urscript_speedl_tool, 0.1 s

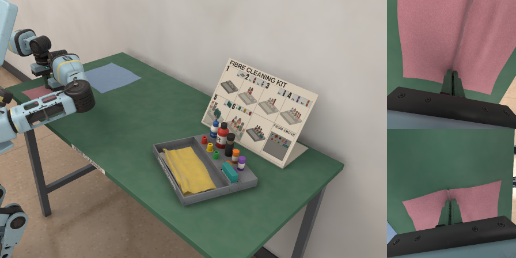R -530 907 1519, 0 100 0, -74 0 -67, 2. L -650 907 1658, 0 100 0, -74 0 -67, 2. Base. Camera 920, 3 56 83, 100 -6 0

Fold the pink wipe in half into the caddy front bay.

speedl(in_tool([0.000, 0.000, -0.050, 0.00, 0.00, 0.00]), a=5) # right
rq_move(245) # right
speedl(in_tool([0.004, 0.001, -0.050, 0.00, 0.00, 0.00]), a=5) # left
rq_move(248) # left
set_base([0.000, 0.000, 0.00])
